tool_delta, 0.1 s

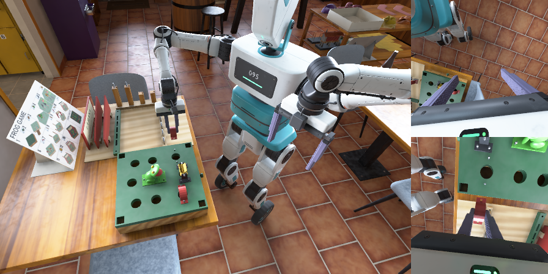R -143 801 798, 0 100 1, -98 0 -21, 30. L 266 521 440, 0 100 0, 65 0 -76, 128. Base. Camera 939, 2 73 69, 100 -2 0

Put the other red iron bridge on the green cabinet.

R547502484500500498471 L500500500500500500500 B500500500
